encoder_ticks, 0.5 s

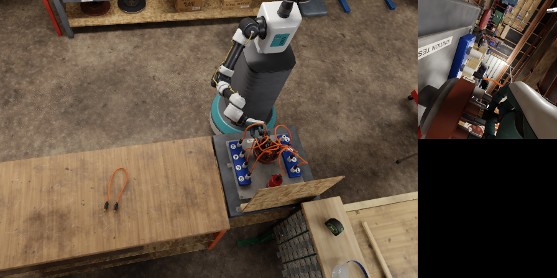R joints 32 29 102 82 -59 -118, 651 -227 988, 96 18 -21, -17 98 6, 0, tips 14 39 103, 19 63 107, 7 45 63, -11 43 56, -22 42 51. Torso joints 272. Base. Camera 1263 -779 2387, -42 17 -89, 19 98 10
2415,2378,3210,2983,1381,709,0,14,39,103,19,63,107,7,45,63,-11,43,56,-22,42,51,272,0,0,2048

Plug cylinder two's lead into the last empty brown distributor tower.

2418,2378,3213,2979,1378,717,0,22,63,84,25,31,84,7,45,63,-11,43,55,-21,41,52,272,0,0,2048
